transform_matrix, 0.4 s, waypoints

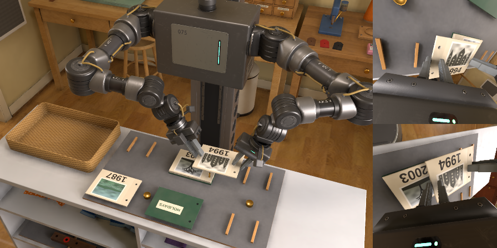R 406 96 77, 1 55 -83, 0 83 55, 15. L 406 245 77, 0 -41 -91, 0 -91 41, 21. Base. Camera 1309 403 1053, -70 -27 -66, -35 94 -1
right matrix: -1.000 0.000 0.005 0.406 0.003 0.832 0.554 0.096 -0.004 0.554 -0.832 0.077; gripper: 0.015
left matrix: 1.000 0.001 -0.003 0.406 -0.001 -0.911 -0.413 0.245 -0.003 0.413 -0.911 0.077; gripper: 0.021
base: 0.000 0.000 0.000

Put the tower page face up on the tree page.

right matrix: -1.000 0.001 0.003 0.414 0.003 0.827 0.563 0.026 -0.002 0.563 -0.827 0.070; gripper: 0.014
left matrix: 1.000 -0.002 0.000 0.414 -0.002 -0.905 -0.425 0.169 0.001 0.425 -0.905 0.069; gripper: 0.019
